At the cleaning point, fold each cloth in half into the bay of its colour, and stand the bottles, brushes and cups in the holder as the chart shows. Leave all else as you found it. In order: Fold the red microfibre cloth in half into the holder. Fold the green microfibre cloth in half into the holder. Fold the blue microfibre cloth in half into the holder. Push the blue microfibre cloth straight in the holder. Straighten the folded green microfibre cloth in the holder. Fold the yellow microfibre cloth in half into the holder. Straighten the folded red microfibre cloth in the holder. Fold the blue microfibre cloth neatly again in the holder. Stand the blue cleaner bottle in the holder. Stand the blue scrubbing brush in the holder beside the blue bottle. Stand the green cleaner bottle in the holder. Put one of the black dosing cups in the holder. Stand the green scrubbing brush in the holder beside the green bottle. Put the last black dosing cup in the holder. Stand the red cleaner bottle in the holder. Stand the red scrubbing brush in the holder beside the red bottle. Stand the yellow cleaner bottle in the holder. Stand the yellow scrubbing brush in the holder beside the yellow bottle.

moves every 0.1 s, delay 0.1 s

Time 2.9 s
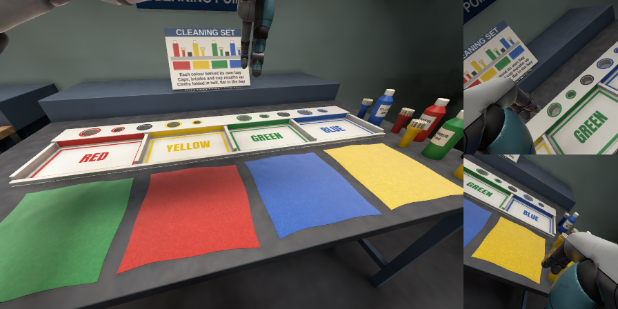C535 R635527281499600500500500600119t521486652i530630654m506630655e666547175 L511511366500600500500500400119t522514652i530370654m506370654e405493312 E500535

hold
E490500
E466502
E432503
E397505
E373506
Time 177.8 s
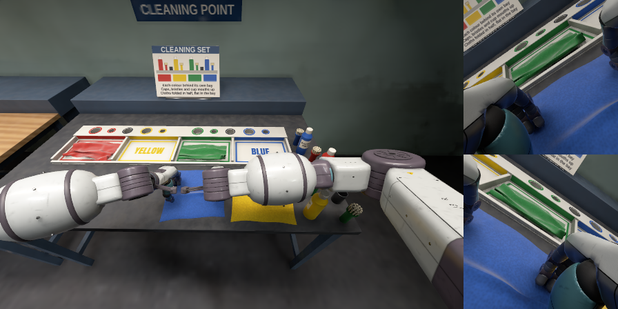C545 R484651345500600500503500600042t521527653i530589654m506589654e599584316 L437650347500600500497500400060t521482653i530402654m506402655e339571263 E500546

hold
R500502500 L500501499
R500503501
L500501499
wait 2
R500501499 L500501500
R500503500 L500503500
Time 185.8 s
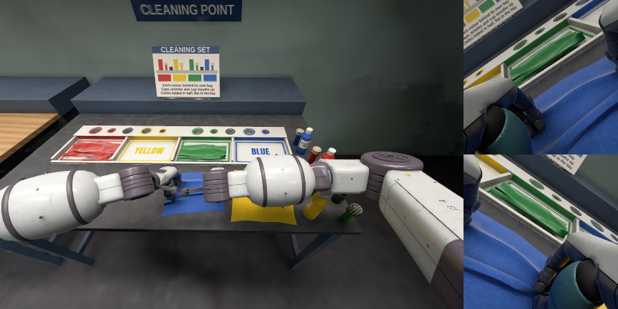C545 R483653346500600500503500600000t522551650i529572653m506572653e599586315 L437651348501600499498499400046t521476653i530408655m506410654e339572263 E500546

Lt500492499m500499500
Lt500488498i500506499m500503500
Lt501484497i500508498m500506499
Lt501488498i500507499
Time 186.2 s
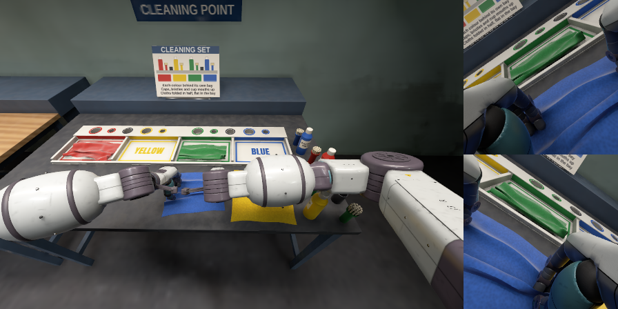C545 R484653346500600500503500600000t522551650i529572653m506572653e599586315 L437652348501600499498499400040t522469652i530409654m506408654e339572263 E500546

Li500505500
L500500501t500500501i500501501m500502501
L500498502t499503501i500499500
L500497502501501501500t499504501i500498500
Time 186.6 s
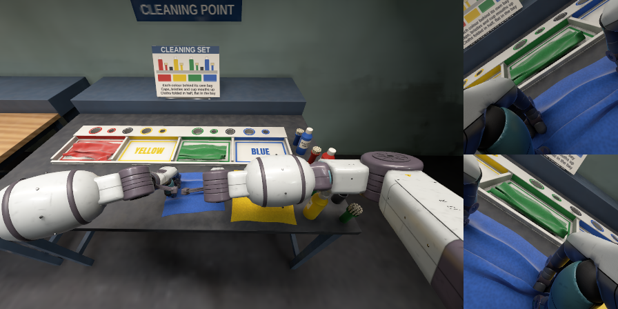C545 R484653346500600500503500600000t522551650i529572653m506572653e599586315 L437652348501600499498499400023t523458651i530417654m506413653e339572263 E500546

L500498502t499503501i500499500m500501500
Lt499512502i500497501m500498501
Li500497501
Lt500509501
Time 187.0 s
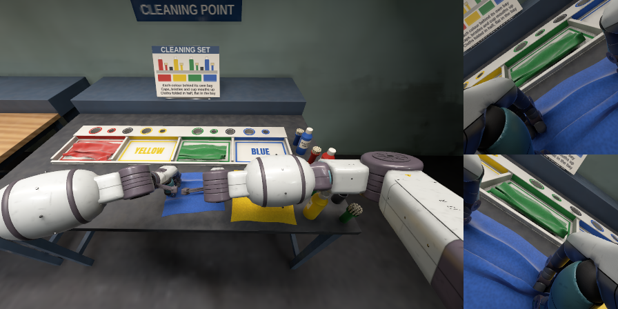C545 R484653346500600500503500600000t522551650i529572653m506572653e599586315 L437651348500600500497500400029t521463652i530415654m506414654e339572263 E500546

Lm500499500
R500500500500500500500
hold
hold
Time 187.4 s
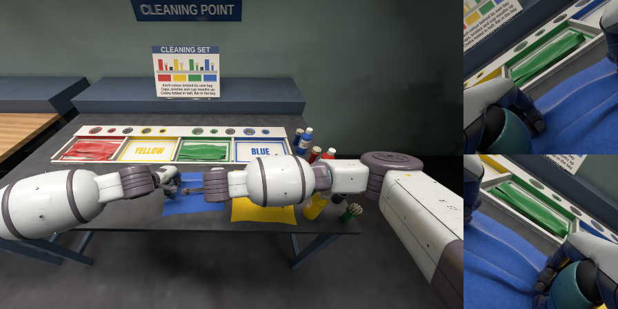C545 R484653346500600500503500600000t522551650i529572653m506572653e599586315 L437651348500600500497500400040t521472653i530412655m506412655e339572263 E500546

Rt501512496
R500501500
hold
L500502500
Rm501495499 L500504500
L500505500
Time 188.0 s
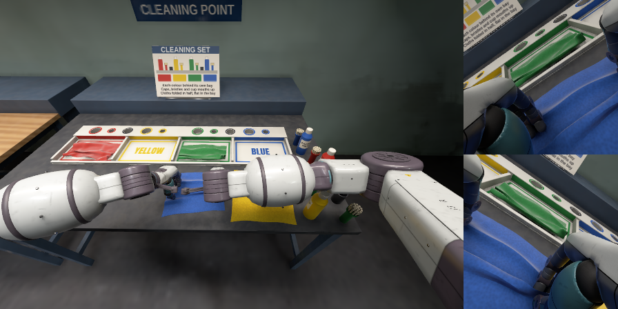C545 R483653346500600500503500600000t522552650i529572654m506571653e599586315 L437651348500600500497500400040t521472653i530412655m506412655e339572263 E500546

Ri500489496 L500505500
L500506500
Rt501512496
hold
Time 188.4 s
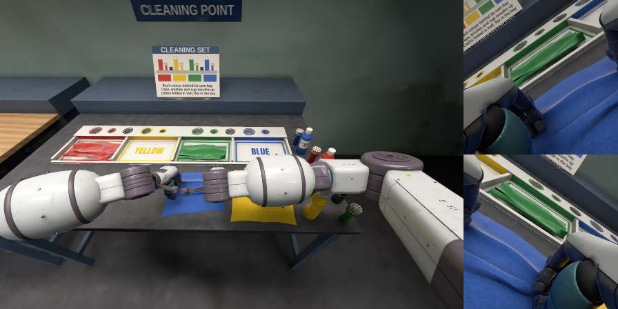C545 R484653346500600501503499600000t522552651i530572654m506571654e599586316 L437652349500600500497500400040t521473653i530412655m506412654e339573264 E500546

Ri500488496 L500505500
Rt501513495m500495498 Li500499500
hold
Lm500499500
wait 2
Lt501499500m500499501
hold
Lt500498500i500501500m500501501
Lt501495499i500502500m500501500
Lt501490498i500506499m500502499
L500506499t501484497i500509498m500504499
hold
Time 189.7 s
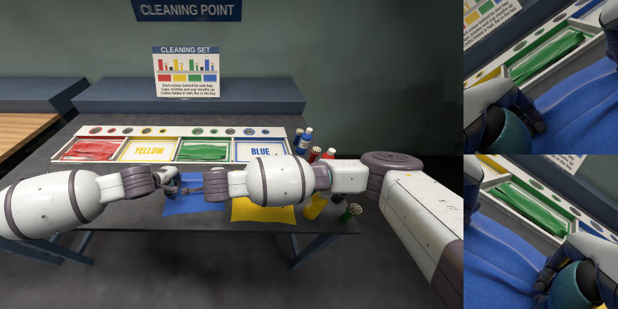C545 R483653346500600501503499600000t522552651i530572654m506571654e599586316 L437652349500600500497500400035t521469653i530415654m506412654e339573264 E500546

Lm500504499
Lt501494499i500503500m501505500
Lm501505500
L499505498t500497500i500502500
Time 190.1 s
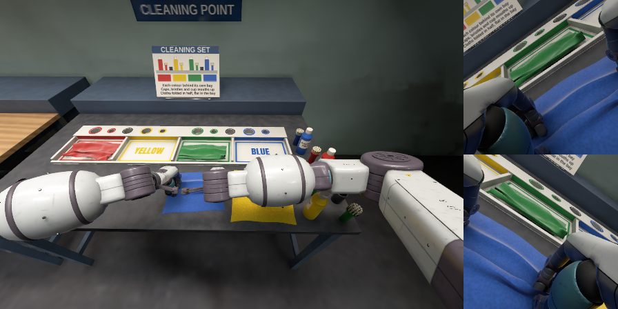C545 R483653346500600501503499600000t522552651i530572654m506571654e599586315 L437652349499600501497501400018t522457650i530422653m506414653e339573263 E500546

Lt500497500i500503500m500506500
Lt500497500
Lt500496499i500503499m500507499
Li500503499m500507499
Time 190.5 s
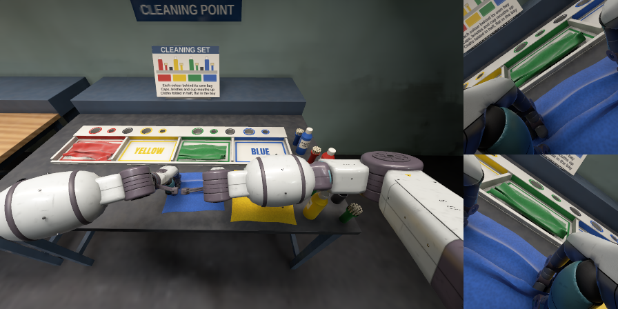C545 R483653346500600501503499600000t522552651i530572654m506571654e598586315 L437652349499600501496501400013t522454651i530425653m506416654e339573263 E500546

Lt500497499m500508499
hold
Li500501500
Li500501500
Lt500498500i500502500m500506499
Lt501492498i500505499m500508499
L500505497m500508498
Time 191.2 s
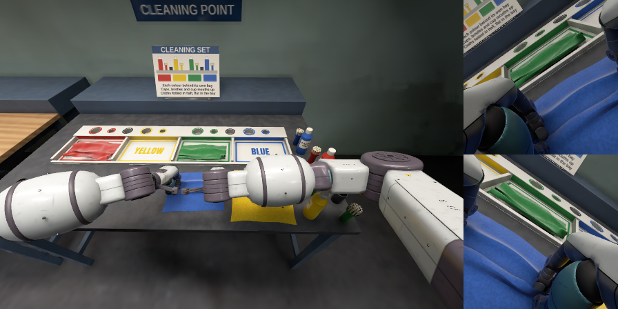C545 R483653346500600501503499600000t522552651i530572654m506571654e598586315 L437652349499600501496501400007t523451650i530429652m506419654e339573263 E500546

Lt500492497i500505498m501509498
Lt500494498i500504499m501509498
L499504498
hold
Lt500494498i500504499m500507498
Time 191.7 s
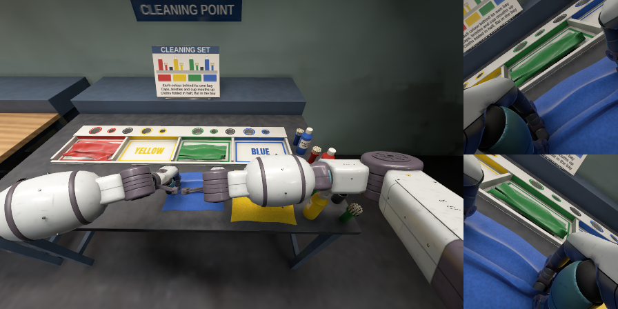C545 R483653346500600501503499600000t522552651i530572654m506571654e598586315 L437652349500600501496501400000t524446649i530432652m506423653e339573263 E500546

Lt500493498i500505499m500508498
hold
L499504499
Lt500492497i500506498m500508498
Lt500492497
Lt500492497i499507498m500503500
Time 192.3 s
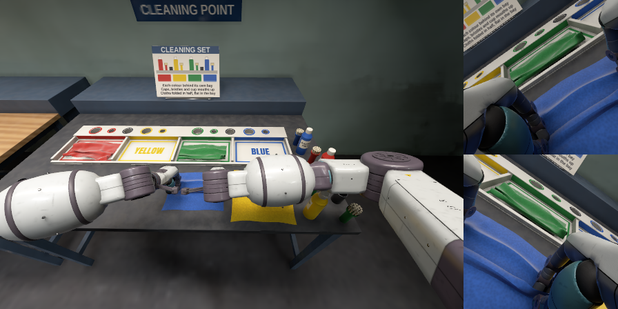C545 R483653346500600501503499600000t522552651i530572654m506571654e599586315 L437652349500600500497500400000t523446649i530432652m506430652e339573263 E500546

hold
Lt501491497m500503499
L499503499i500508497m500503499
R500500500 L499502499t501490497
R500497500 L499499499m500503499
R500494500 L499496499499499500500m500504499
R499492500500499500500 L500493500t501490496i499509497
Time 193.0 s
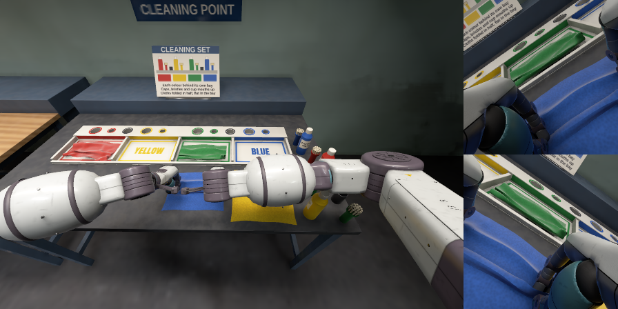C545 R484652346500600500503500600000t522552651i530572654m506570654e599585315 L437651348500600500497500400000t522445650i530432653m506431653e339573263 E500546

R500491500m500495498 L501491500499499500500
R500491500499499500500 L501490500t502489496m501503499
R500491501 L500490500500499501500i500510497
R500491501 L500491500
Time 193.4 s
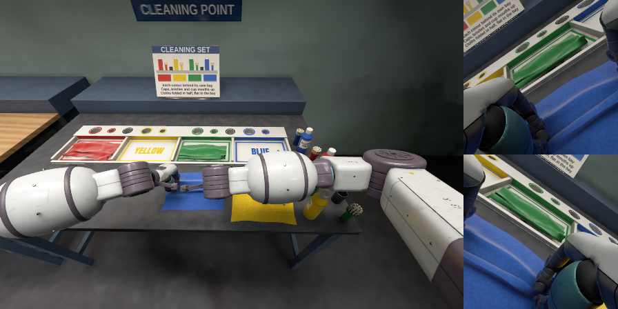C545 R483648346500600500501500600000t522552651i530572654m506570654e599584316 L437648349500600499498499400000t522445650i529432653m506432653e339572263 E500546

R500492500e501493503 L501491500500499500500i500511496m500504498
R500492499 L500491500t501488496
R500492500 L500491500
R500491500 L500491500
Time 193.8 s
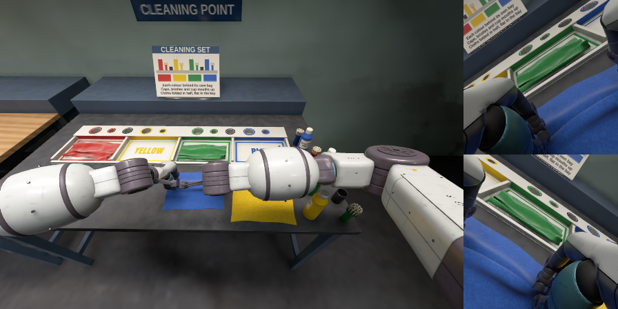C545 R483645346500600500501500600000t522552651i530572654m506570654e599582317 L437644348500600499499499400000t522445651i530433654m506432653e339571264 E500546

R500491501 L500491500t502487495i499511496
R500491500 L500491500m500505499
R500492500 L500491500
R500491500 L501490500
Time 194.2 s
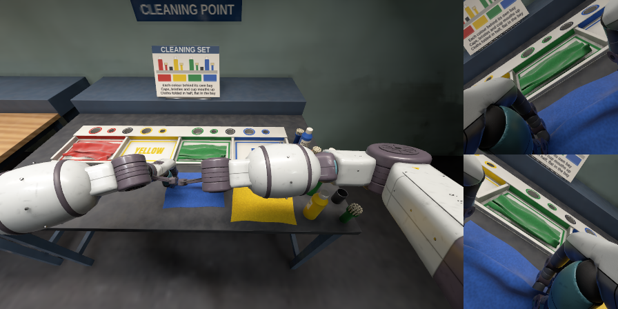C545 R483641346500600500501500600000t522552651i530572654m506570654e599580317 L437640348500600499499499400000t522445651i529432654m505433653e338569263 E500546

R500492500 L500491499i500512495
R500492500 L500491499t502486495m501504498
R500492500e500493503 L500491500
R500491500 L500490501
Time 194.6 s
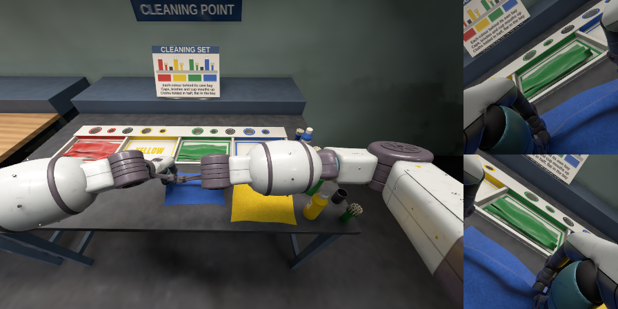C545 R483638346500600500501500600000t522552651i530572654m506570654e600579318 L437636348500600499499499400000t522445651i530433654m506433654e338568263 E500546

R500491500 L500491500i499512495
R500491500 L500491500m500505497
R500491501 L500491499e499493502
R500491501 L500490500
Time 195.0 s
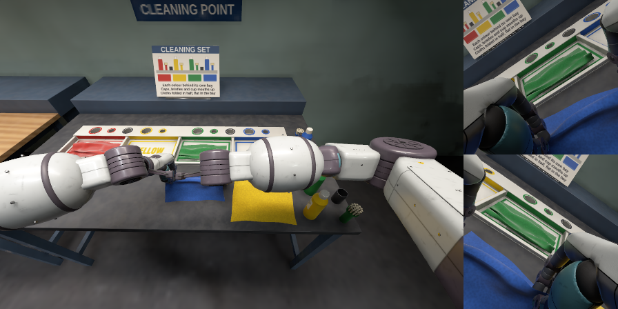C545 R483634346500600500501500600000t522552651i530572654m506570654e600577319 L438632348500600499499499400000t522445651i530433654m506433654e338567263 E500546

R500492500 L500491500t502486494m501505498
R500492500 L500491500
R500492500 L500491500
R500491500 L500490500
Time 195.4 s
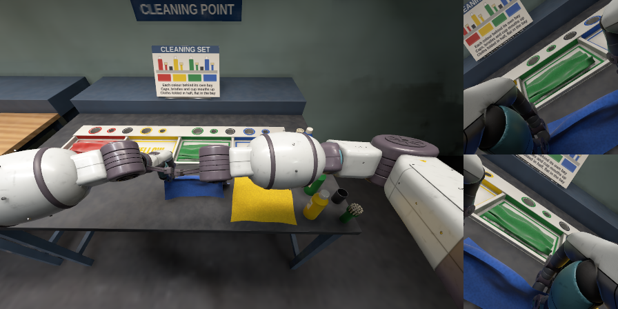C545 R483630346500600500501500600000t522552651i530572654m506570654e600575319 L438629348500600499499499400000t522445651i530433654m506433654e337564264 E500546

R500491500 L500490500
R500491500e500492502 L500491500
R500491500 L500491500
R500491501i499487496 L500490500
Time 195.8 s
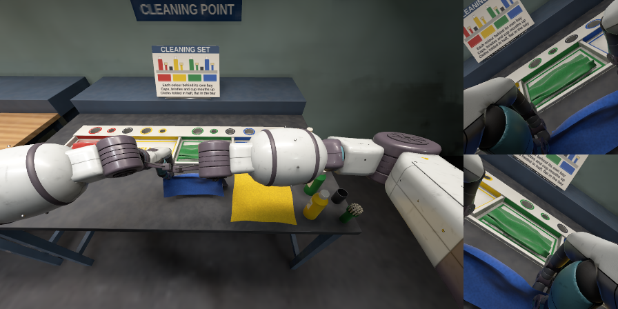C545 R483627346500600500501500600000t522552651i530572654m506570654e600574320 L438625348500600499499499400000t522445651i530433654m506434654e337563264 E500546

R500492500 L500491499
R500491500 L501490500
R500491500t501514495m500495498 L501491500
R500492500 L500491500
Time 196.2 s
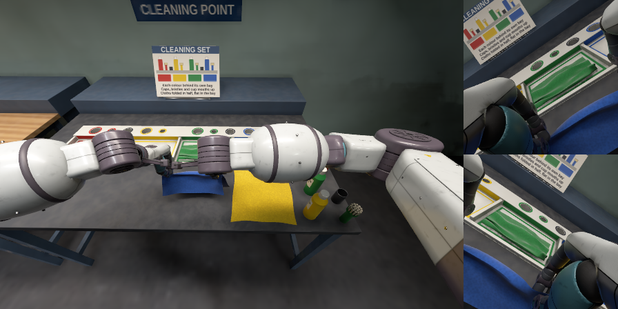C545 R483623346500600500501500600000t522551651i529571654m506570654e600572320 L438621348500600499499499400000t522445651i530433654m506434654e337562264 E500546

R500492501i500487495 L500491500
R500491500t502515495m501495498 L500490500
R500491501 L500491500
R500491500 L500491500
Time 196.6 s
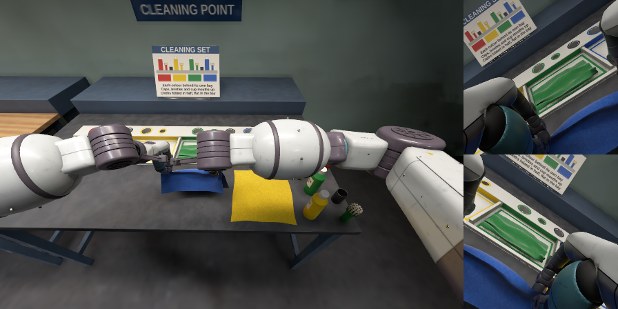C545 R483620347500600500501500600000t522551651i530571654m506570654e600570321 L438617348500600499499499400000t522445651i530433654m506434654e337561264 E500546

R500491500t501515494m500494497e500492502 L500491500
R500492500i499486495 L500490500
R500493500 L500492500
R500496500 L500496500
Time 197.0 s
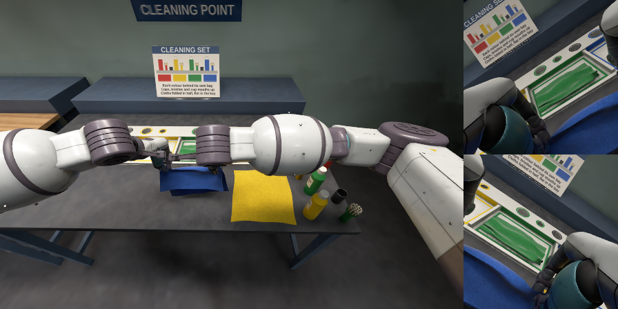C545 R483617347500600500501500600000t522552651i530572655m506569654e599568322 L438614348500600499499499400000t522445651i530433654m506434654e337560265 E500546

L500498500
hold
hold
hold
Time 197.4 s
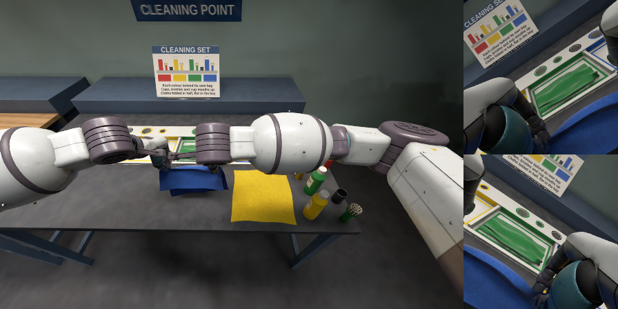C545 R483616347500600500501500600000t522552651i529572655m506569654e599567322 L438613348500600499499499400000t522445651i530433654m506434654e337560265 E500546

hold
hold
hold
hold
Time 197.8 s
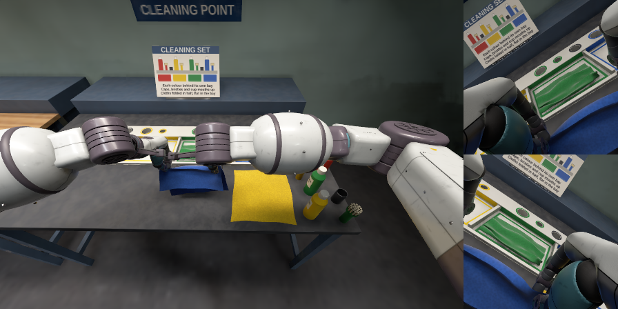C545 R483616347500600500501500600000t522552651i529572655m506569654e599567322 L438613348500600499499499400000t522445651i530433654m506434654e337560265 E500546

hold
hold
hold
hold
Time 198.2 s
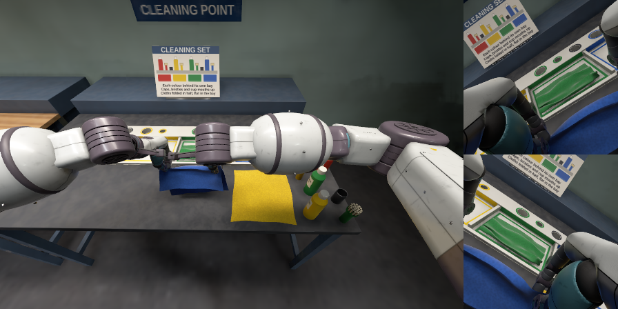C545 R483616347500600500501500600000t522552651i529572655m506569654e599567322 L438613348500600499499499400000t522445651i530433654m506434654e337560265 E500546

hold
hold
hold
hold
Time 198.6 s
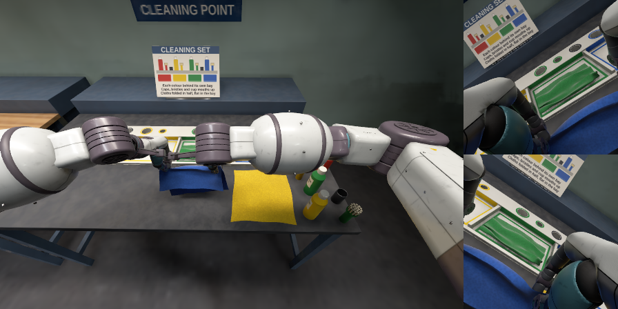C545 R483616347500600500501500600000t522552651i529572655m506569654e599567322 L438613348500600499499499400000t522445651i530433654m506434654e337560265 E500546

hold
hold
Re501491503
R500500500500499500500e501479505
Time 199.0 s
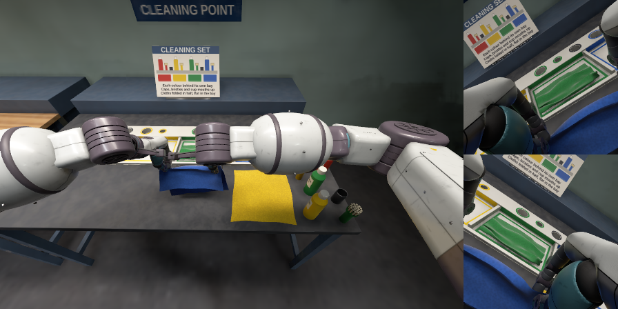C545 R483616347500600500501500600000t522552651i529572655m506569654e599567322 L438613348500600499499499400000t522445651i530433654m506434654e337560265 E500546

Re501470507
R499499500e499467507
Re498467506
Re497467505
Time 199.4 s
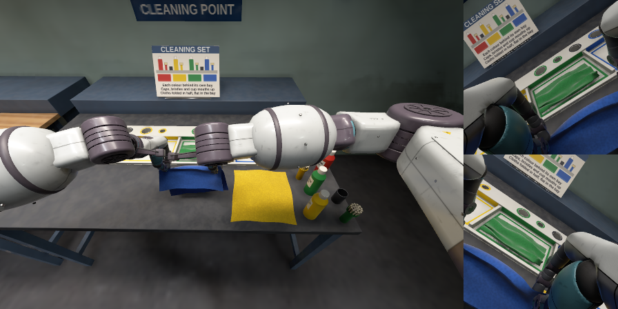C545 R483616347500600500501500600000t522552651i529572655m506569654e599557324 L438613348500600499499499400000t522445651i530433654m506434654e337559265 E500546

Re498473504
hold
hold
hold
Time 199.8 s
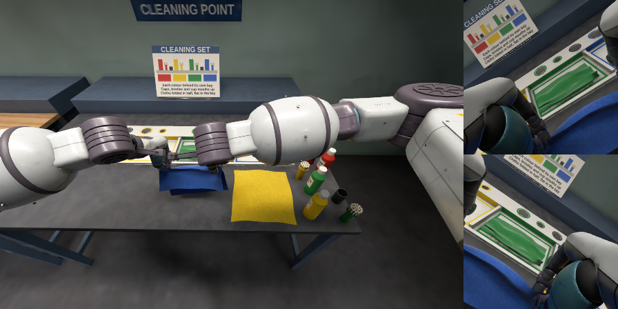C545 R483616347500600500501500600000t522552651i529572655m506569654e599547326 L438613348500600499499499400000t522445651i530433654m506434654e337559265 E500546

hold
hold
R503499503 L504499504
R508499508 L508499508
R514498514501500500500 L513498514
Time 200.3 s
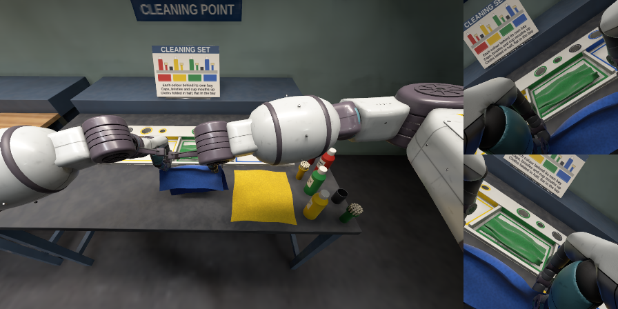C545 R484615348500600500501500600000t522552651i529572655m506569654e599547326 L439612349500600499499499400000t522445651i530433654m506434654e337560265 E500546

R517499518 L516498518501500500500e512505522
R518498520 L519498519e514505525
R519498520501501500500 L519498519
R518497519e516494492 L518497519502500500500
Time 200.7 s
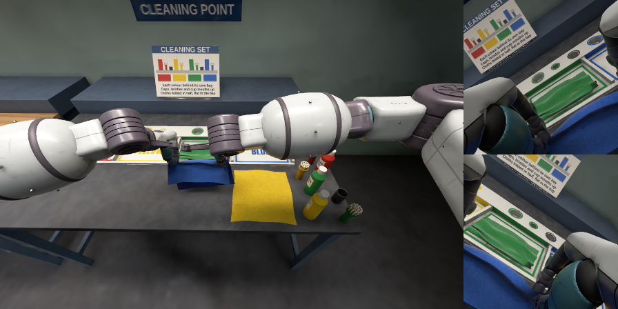C545 R491615355500600500501500600000t522552651i529572655m506569654e605546323 L445612356500600500499500400000t522445651i530433654m506434654e341562274 E500546

R518497519502500500500e517493491 L518497520
R518497520e517494491 L518498519
R519497520e516497491 L519498519501500500500
R519498519501500501500e514497491 L519498519
